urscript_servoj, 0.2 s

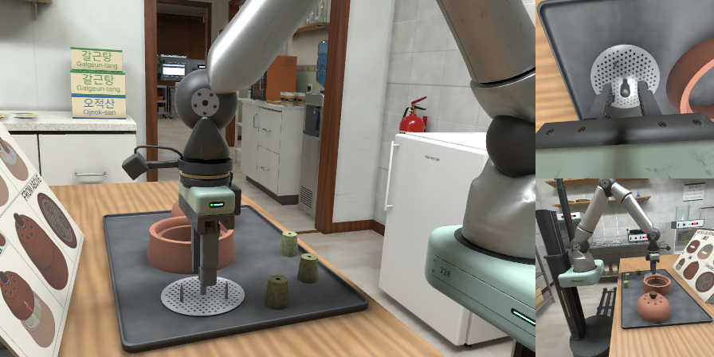R joints 5 31 -7 113 6 36 -16, 501 -84 44, 0 0 -100, 2 -100 0, 36. Torso joints 458. Camera 631 460 298, -36 -91 -22, -93 36 5
servoj([0.0867, 0.5367, -0.1161, 1.9786, 0.1021, 0.6319, -0.2876])
rq_move(172)
set_torso([0.458])

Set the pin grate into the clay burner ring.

rq_move(255)
